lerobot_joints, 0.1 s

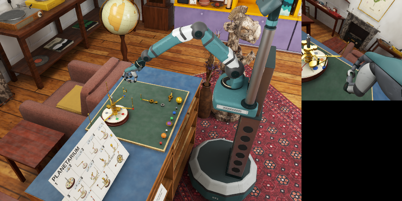R joints -11 37 89 15 19, 708 157 178, 1 21 -98, 100 -7 0, 10, tips 18 29 107, 18 63 109, 6 45 63. Torso joints 668. Base. Camera 32 1404 1241, 29 -69 -66, -93 -36 -4
{"j1.pos": -11.4, "j2.pos": 37.5, "j3.pos": 89.5, "j4.pos": 14.6, "j5.pos": 19.3, "grip.pos": 11, "thumb_x.pos": 17.6, "thumb_y.pos": 28.7, "thumb_z.pos": 106.8, "index_x.pos": 17.9, "index_y.pos": 63.5, "index_z.pos": 108.6, "middle_x.pos": 6.4, "middle_y.pos": 44.6, "middle_z.pos": 62.9, "t1.pos": 667.6, "forward.pos": 0.0, "left.pos": 0.0, "turn_left.pos": 0.0}

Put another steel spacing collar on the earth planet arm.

{"j1.pos": -14.1, "j2.pos": 37.9, "j3.pos": 84.5, "j4.pos": 19.2, "j5.pos": 19.5, "grip.pos": 0, "thumb_x.pos": 17.3, "thumb_y.pos": 31.6, "thumb_z.pos": 105.3, "index_x.pos": 18.0, "index_y.pos": 58.0, "index_z.pos": 105.9, "middle_x.pos": 6.4, "middle_y.pos": 44.6, "middle_z.pos": 62.8, "t1.pos": 667.6, "forward.pos": 0.0, "left.pos": 0.0, "turn_left.pos": 0.0}
